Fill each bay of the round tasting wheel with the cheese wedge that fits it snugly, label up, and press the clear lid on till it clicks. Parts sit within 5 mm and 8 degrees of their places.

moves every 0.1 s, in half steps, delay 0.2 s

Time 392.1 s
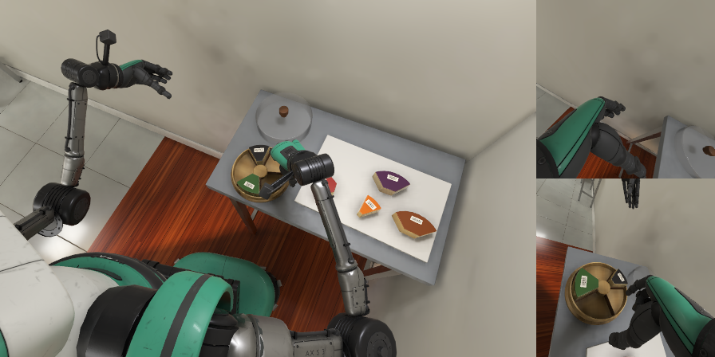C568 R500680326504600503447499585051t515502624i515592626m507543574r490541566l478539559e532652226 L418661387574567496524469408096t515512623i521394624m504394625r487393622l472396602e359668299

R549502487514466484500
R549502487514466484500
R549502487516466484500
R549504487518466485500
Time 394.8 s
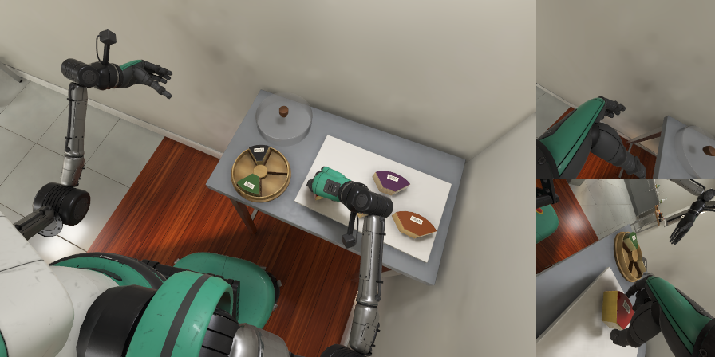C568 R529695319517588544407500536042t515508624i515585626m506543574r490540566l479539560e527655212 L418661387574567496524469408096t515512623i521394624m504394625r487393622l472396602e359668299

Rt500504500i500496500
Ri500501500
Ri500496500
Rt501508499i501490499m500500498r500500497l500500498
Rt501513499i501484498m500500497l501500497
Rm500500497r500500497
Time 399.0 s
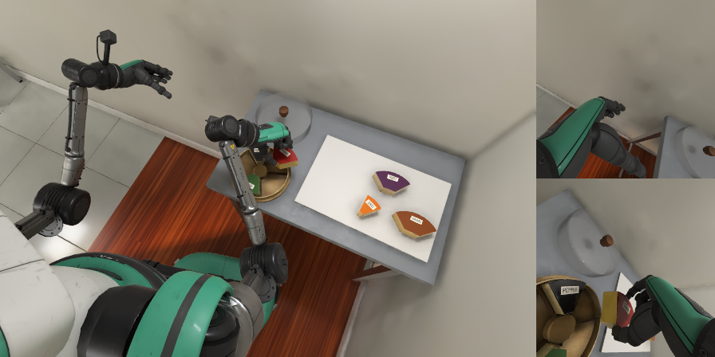C568 R497680338533589468570500572034t515513624i515580625m506545562r490543556l478542550e484676264 L418662387574568496524469408096t515512623i521394624m504394625r487393622l472396602e359668299

R489514509501526498500e454488518
R494516506501516498500
R497514503500508500500
R497508501
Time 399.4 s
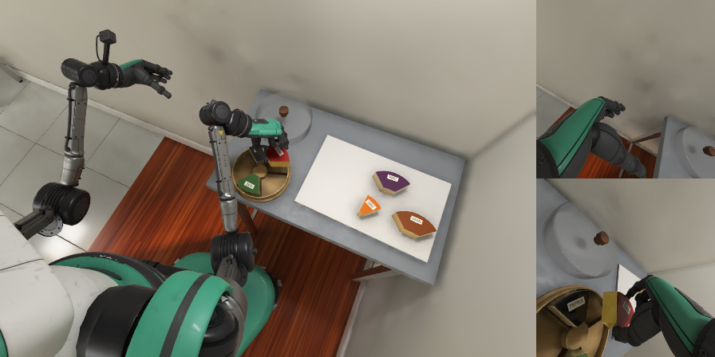C568 R493682340525588460585500553034t514513624i515580625m506545562r490543556l478542550e468674270 L418661387574567496524469408096t515512623i521394624m504394625r487393622l472396602e359668299

hold
R501500498
hold
hold
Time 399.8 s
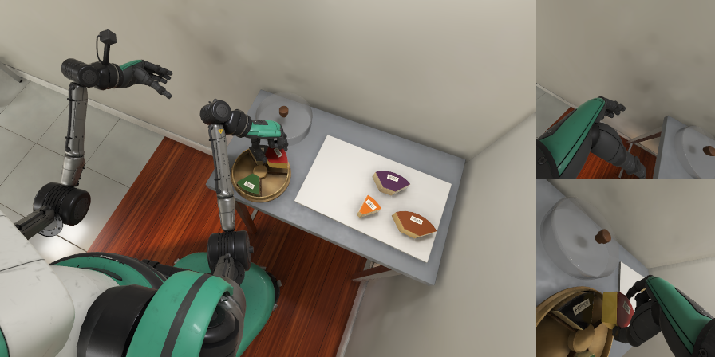C568 R493685341523588459587500549034t514513624i515580625m506545562r490543556l478542550e466674270 L418662387574568496524469408096t515512623i521394624m504394625r487393622l472396602e359668300

hold
R497502501
R497506503
R494516504e510500501
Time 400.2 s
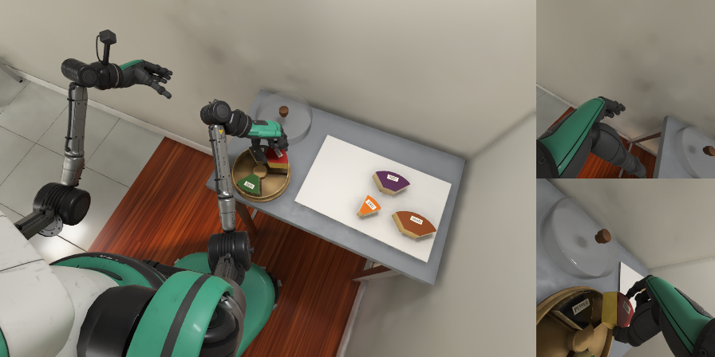C568 R493685341523588459587500550034t514513624i515580625m506545562r490543556l478542550e467674270 L418662387574567496524469408096t515512623i521394624m504394625r487393622l472396602e359668300

R494526504499500502500e520502498
R497530503e522502497
R500532500e523504495
R501530498e519504494
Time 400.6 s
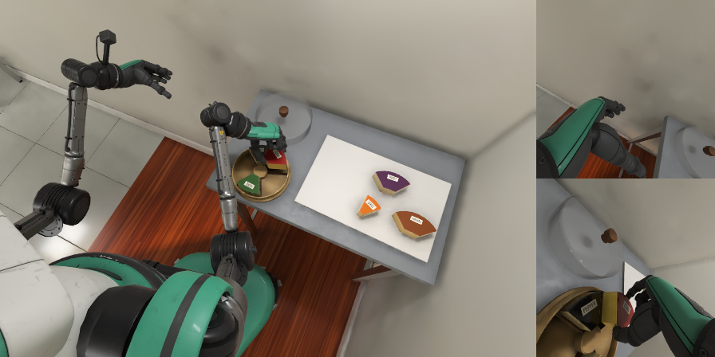C568 R492689341523588459587501550034t514513624i515580625m506545562r490543556l478542550e468674270 L418662387574567496524469408096t515512623i521394624m504394625r487393622l472396602e359668299

R501526498e515504494
R500520500e511502498
R500516500t501511499i501488499e511500498
Rt500504500i500496500
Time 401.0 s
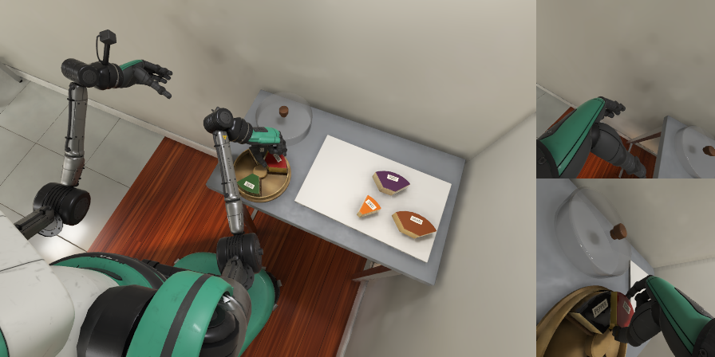C568 R492695341523588459587501549034t514513624i515580625m506545562r490543556l478542550e472675269 L418662387574567496524469408096t515512623i521394624m504394625r487393622l472396602e359668299

R500500500500500500500t500499500i500501500
Rt500499500i500501500
Rt500498500i500502500
Rt500498500i500502500
Rt500497500i500503500
Rm500499503r500499502l500499501
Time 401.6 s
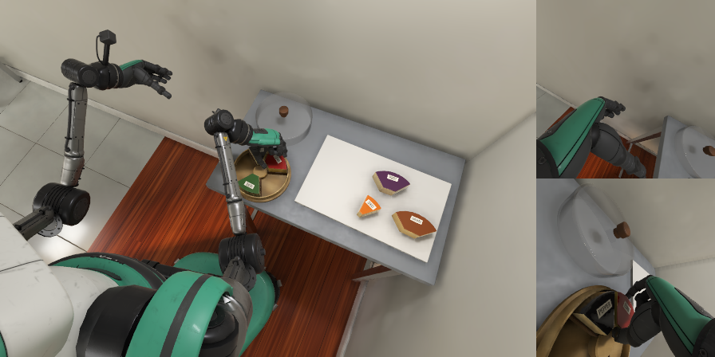C568 R492696342523588459587501550037t514511624i515582626m506545562r490543556l478542550e474675268 L418662387574567496524469408096t515512623i521394624m504394625r487393622l472396602e359668299

Rt501499500m500499506r500496504l501498505
Rm500500507r500499505l500499504
Rm500500506r500499503l501498504
Rt501500500m500500505r500500502l500499504
Rm500499504r500500502l501499504
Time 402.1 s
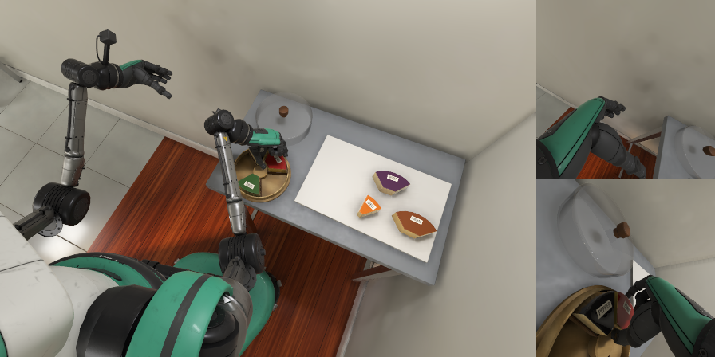C568 R492697342523588459587501550041t514508624i514585626m506544568r490541560l478540554e474675268 L418662387574567496524469408096t515512623i521394624m504394625r487393622l472396602e359668299

R500496500t500498500i500502500r500500502l500500503
R501486498r500500502
R501470498t500497500i500503500m500500501r500500502e485498506
R511454493498498499500t500494500i500506500r500500502e475500504
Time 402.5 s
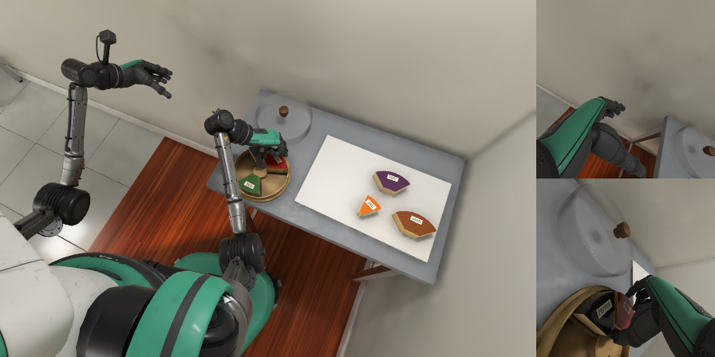C568 R492696342523588459587501550041t515508624i514585626m506543573r490541563l479539559e474675268 L418662387574567496524469408096t515512623i521394624m504394625r487393622l472396602e359668299

R523446487496496499500r500500502e478500501
R547452474495492496500
R568468462495488496500i501501500
R588484452493484496500
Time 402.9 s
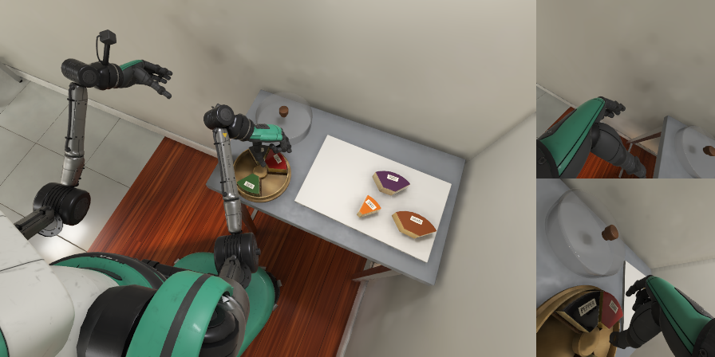C568 R494688340523588458586501551050t515503624i514591626m506543574r490541565l478539559e470675269 L418662387574567496524469408096t515512623i521394624m504394625r487393622l472396602e359668300

R596494448492484493500
R598498447492484493500
R598498447492482493500
R598496447492482493500
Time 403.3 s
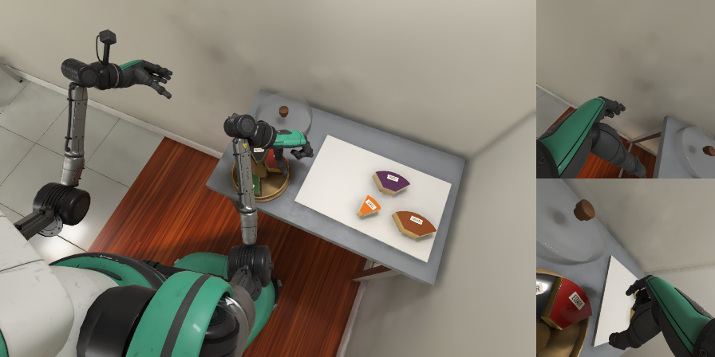C568 R511683331531585457581501559051t515501624i515592626m506543574r490541566l478539559e480678261 L418661387574567496524469408096t515512623i521394624m504394625r487393622l472396602e359668299

R598496447494484494500e541510440
R598496447494484494500e535506440
R596498446494482492500e538502437
R596498446494482492500e541496434
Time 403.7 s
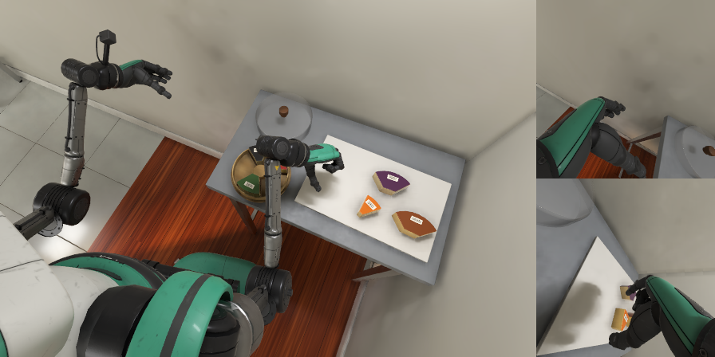C568 R530683321539581457573501568051t515501624i515592626m506543574r490541566l478539559e490681249 L418662387574567496524469408096t515512623i521394624m504394625r487393622l472396602e359668299

R596498446494484492500
R598496447494484492500
R598498447494482492500
R599498445494482492500
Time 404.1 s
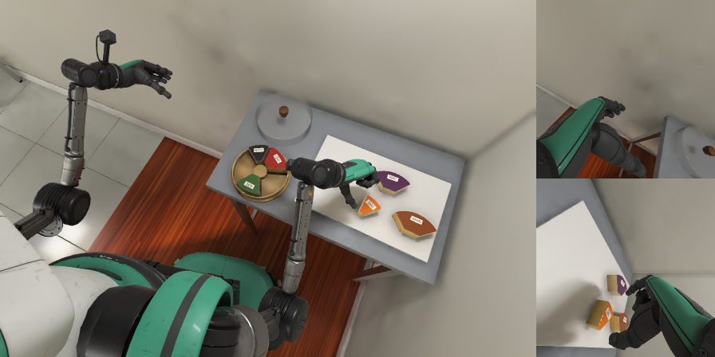C568 R554682308549577459563500577051t515501624i515592626m506543574r490541566l478539559e498680235 L418661387574567496524469408096t515512623i521394624m504394625r487393622l472396602e359668299

R594500445495484490500
R583506454496486492500
R567512464497488495500
R542514476499492496500
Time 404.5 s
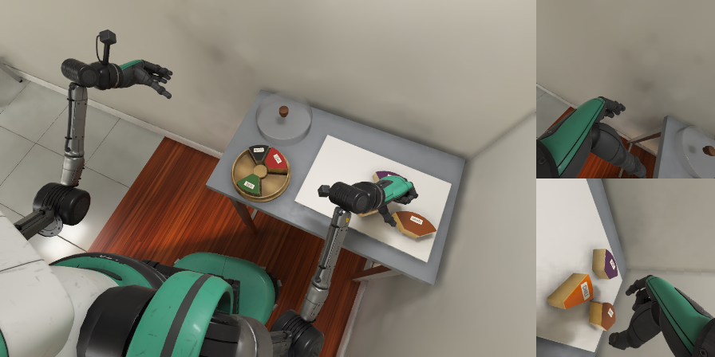C568 R575682297559572463553500585051t515501624i515592626m506543574r490541566l478539559e505677222 L418661387574567496524469408096t515512623i521394624m504394625r487393622l472396602e359668299

R521514488
R506508496
R501502498
R500500500
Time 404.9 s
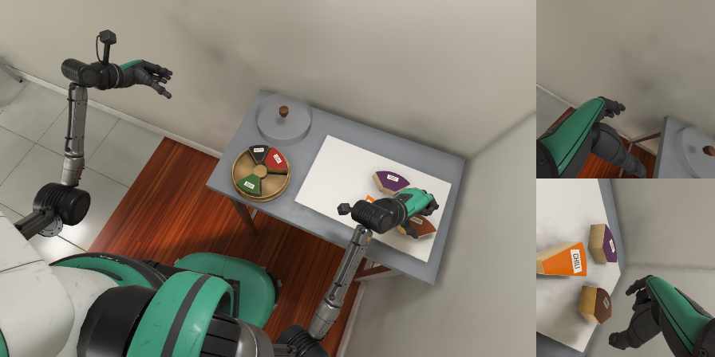C568 R585684291563570466548500588051t515501624i515592626m506543574r490541566l478539559e506676217 L418661387574567496524469408096t515512623i521394624m504394625r487393622l472396602e359668299

R500500500498500499500
hold
R500502500t500501500i499499500
R500512500t501504500i500496500m500500499
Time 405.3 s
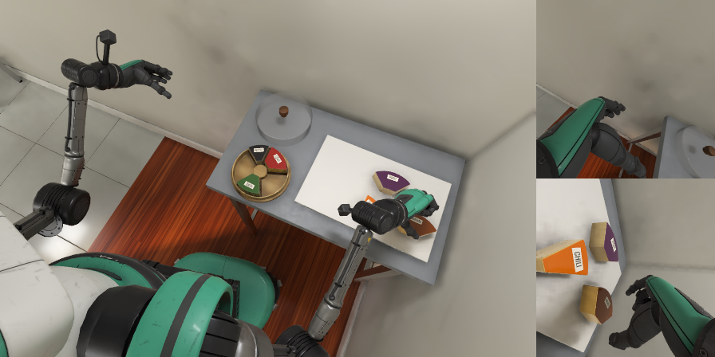C568 R585685291563569465548500588051t515501624i515592626m506543574r490541566l478539559e506676216 L418661387574567496524469408096t515512623i521394624m504394625r487393622l472396602e359668299

R500526500t500502500i500499500m499500500
R499542502t500502500i500499500m499500500
R497550501500498500500t500507500i500494500m500500499r500500499l501500499
R498542499t500503500i500496500m501500500r500499500l501500500
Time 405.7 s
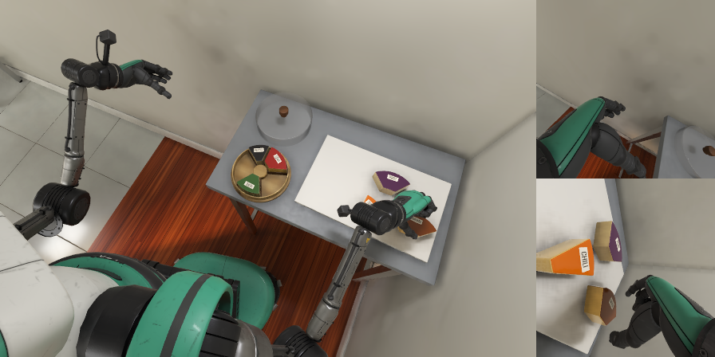C568 R585689291563569465548500588048t515504624i515590626m506543574r490541566l478539559e505676216 L418661387574567496524469408096t515512623i521394624m504394625r487393622l472396602e359668299

R500524500t500504500i500497500
R500510500t500499500i500501500m500500501r500500501l500500501
hold
hold
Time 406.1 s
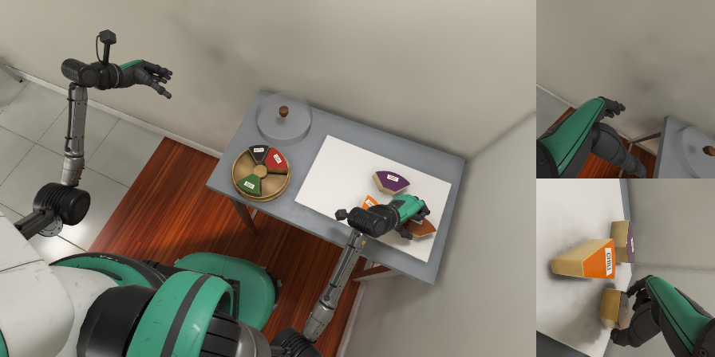C568 R585696291563569466547500588041t515508624i515586626m506543574r490540566l479539559e503677215 L418661387574568496524469408096t515512623i521394624m504394625r487393622l472396602e359668299

Rt500502500i500498500
Rt500504500i500496500
Rt500504500
Rt500504500i500496500
Rt500504500i500496500
Ri500500499
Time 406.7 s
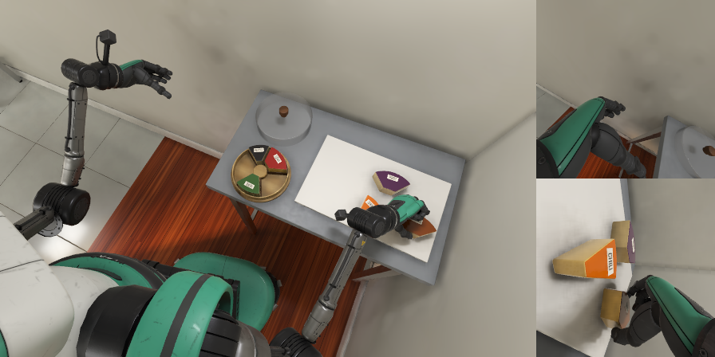C568 R585696291563569466547500588038t515511624i515583626m506544574r490540566l479539560e503677215 L418661387574567496524469408096t515512623i521394624m504394625r487393622l472396602e359668299

Rt500501500i500498500
Rt501507499i501492499m500500498r500500498l500500498
Rt501512499i501486499m500500497r500500497
Rt501513499i501486499m500500497r500500497l501500497
R500496500t501515498i501484498m500500497r500500497
R500484500m500500497r500500497l501501497
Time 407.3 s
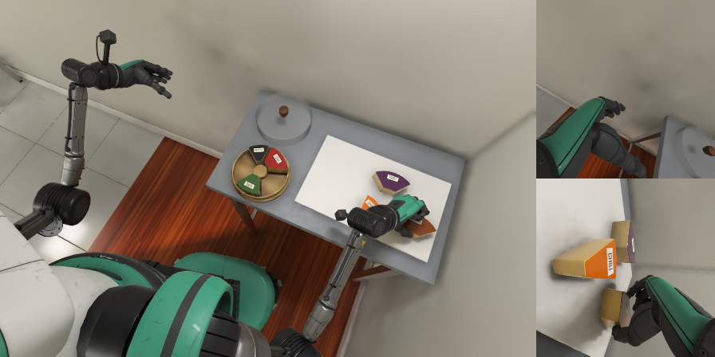C568 R585696291563569466547500588034t515513624i515581625m506544572r490540564l479539558e503677215 L418662387574567496524469408096t515512623i521394624m504394625r487393622l472396602e359668299

R500468500m500500497r500500497
R496446501t500515498m500500497r500500497l500500498
R489430502500496500500m500500497r500500497l500500498
R470432509500488500500
